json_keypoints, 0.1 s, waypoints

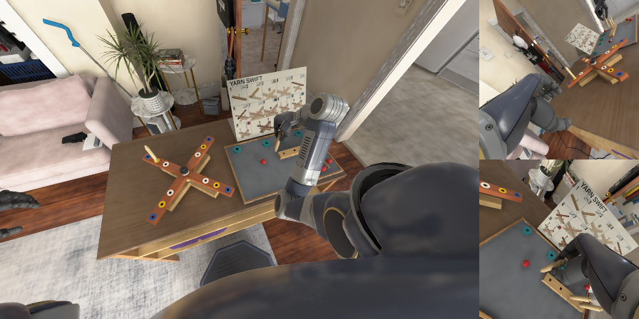R 452 -307 199, 0 -1 -100, 99 17 0, 3, tips 15 33 124, 16 57 125, 7 45 63, -10 42 57, -22 41 51. L 382 473 244, 26 -31 -91, -58 70 -41, 56, tips 15 -11 125, 21 -82 126, 4 -82 125, -13 -83 122, -27 -84 109. Base. Head -19 56. Camera 100 -21 670, 53 -18 -83, -32 -95 0
{"right": {"points": [452.7, -306.3, 319.2, 441.0, -308.9, 199.3, 463.4, -305.1, 199.2], "thumb": [14.8, 33.1, 124.0], "index": [15.9, 57.0, 125.4], "middle": [6.8, 44.7, 63.1], "ring": [-9.6, 41.9, 56.8], "little": [-21.7, 41.4, 51.2]}, "left": {"points": [350.0, 510.3, 353.7, 359.5, 499.4, 228.6, 403.9, 445.9, 259.9], "thumb": [15.0, -11.0, 124.7], "index": [21.1, -82.4, 125.7], "middle": [4.2, -82.1, 125.2], "ring": [-12.6, -82.8, 121.8], "little": [-27.0, -84.3, 109.0]}, "base": [0.0, 0.0, 0.000], "head": [-0.329, 0.976]}

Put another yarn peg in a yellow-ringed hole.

{"right": {"points": [436.5, -194.1, 317.7, 425.7, -195.8, 197.8, 445.6, -192.3, 197.6], "thumb": [16.3, 47.1, 119.7], "index": [17.9, 43.3, 120.4], "middle": [6.7, 44.7, 62.9], "ring": [-10.6, 42.8, 55.8], "little": [-21.3, 41.0, 51.3]}, "left": {"points": [350.4, 509.5, 353.6, 359.1, 499.4, 228.3, 404.0, 445.2, 259.4], "thumb": [14.9, -11.1, 124.7], "index": [21.1, -82.7, 125.6], "ring": [-12.6, -83.0, 121.8], "little": [-27.0, -84.5, 109.0]}, "base": [-0.1, -0.4, 0.000], "head": [-0.311, 0.963]}
